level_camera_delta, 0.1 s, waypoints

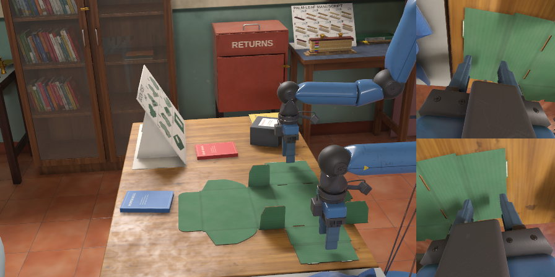R 246 742 1497, 1 100 -6, -6 7 100, 50. L 275 741 1025, 1 100 7, -5 -7 100, 50. Base. Camera 788, -2 41 91, 100 4 0

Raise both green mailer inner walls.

R500504504501500500500 L500503497499500500500 B500500500
